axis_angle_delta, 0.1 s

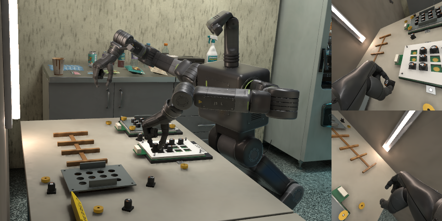R 450 -370 187, 0 0 -100, 100 0 0, 18, tips 15 24 124, 16 70 125, 6 44 74, -10 40 66, -22 39 60. L 507 168 84, -5 -3 -100, -46 89 0, 7, tips 15 -32 124, 15 -62 125, 7 -44 63, -10 -42 57, -22 -41 51. Base. Camera 1280 1332 568, -55 -80 -25, -83 55 6

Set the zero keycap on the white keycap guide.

right position: 0.0 0.0 0.0; gripper: 1.8; thumb: 0.0 0.0 0.0; index: 0.0 0.0 0.0; middle: 0.0 0.0 0.0; ring: 0.0 0.1 -0.1; little: 0.0 0.0 0.0
left position: -3.0 -1.9 0.0; rotation: -0.04 0.07 1.00 17.7; gripper: 0.0; thumb: 0.1 -1.2 -0.4; index: 0.2 1.3 -0.4; middle: 0.0 0.0 0.0; ring: 0.0 0.0 0.0; little: 0.0 0.0 0.0
base: 0.0 0.0 0.0
